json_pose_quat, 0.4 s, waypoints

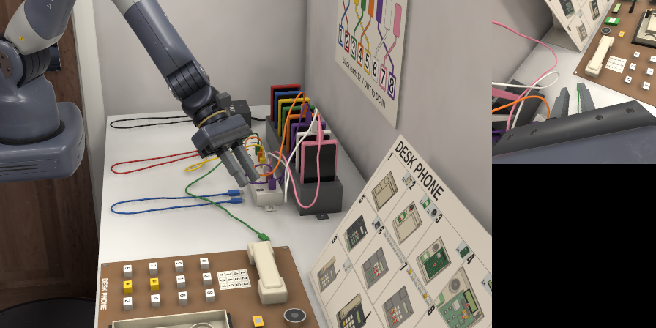R 506 -319 916, 42 -59 -69, -78 -63 6, 22. Base. Camera 312 -1496 1535, 14 88 -44, 99 -17 -1
{"arm": {"position": [0.506, -0.319, 0.916], "rotation": [0.192, 0.835, -0.387, 0.342], "gripper": 0.022}, "base": [0.000, 0.000, 0.000]}

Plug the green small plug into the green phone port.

{"arm": {"position": [0.526, -0.354, 0.868], "rotation": [0.176, 0.815, -0.435, 0.341]}}
